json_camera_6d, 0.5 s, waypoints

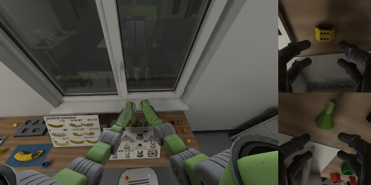R 80 315 883, 14 86 50, 90 -32 30, 46, tips 18 -31 146, 18 31 147, -18 31 146, -18 -31 146. L -78 321 879, -2 82 57, 99 7 -7, 48, tips 19 32 147, 18 -32 146, -18 -32 147, -18 32 146. Base. Camera 922, 0 -69 -73
{"right": {"position": [0.080, 0.315, 0.883], "rotation": [-0.416, -0.410, 0.812, 0.899, -0.318, 0.300], "gripper": 0.046, "thumb": [0.018, -0.031, 0.146], "index": [0.018, 0.031, 0.147], "middle": [-0.018, 0.031, 0.146], "ring": [-0.018, -0.031, 0.146]}, "left": {"position": [-0.078, 0.321, 0.879], "rotation": [0.103, -0.564, 0.819, 0.995, 0.074, -0.074], "gripper": 0.048, "thumb": [0.019, 0.032, 0.147], "index": [0.018, -0.032, 0.146], "middle": [-0.018, -0.032, 0.147], "ring": [-0.018, 0.032, 0.146]}, "base": [0.000, 0.000, 0.000]}

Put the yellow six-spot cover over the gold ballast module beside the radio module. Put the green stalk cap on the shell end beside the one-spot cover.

{"right": {"position": [0.082, 0.341, 0.913], "rotation": [-0.416, -0.408, 0.813, 0.899, -0.318, 0.301], "gripper": 0.043, "thumb": [0.018, -0.029, 0.146], "index": [0.018, 0.028, 0.147], "middle": [-0.018, 0.029, 0.146], "ring": [-0.018, -0.029, 0.146]}, "left": {"position": [-0.077, 0.348, 0.909], "rotation": [0.094, -0.564, 0.820, 0.995, 0.068, -0.068], "gripper": 0.043, "thumb": [0.019, 0.028, 0.147], "index": [0.018, -0.030, 0.146], "middle": [-0.018, -0.029, 0.147], "ring": [-0.018, 0.029, 0.146]}, "base": [0.000, 0.000, 0.000]}
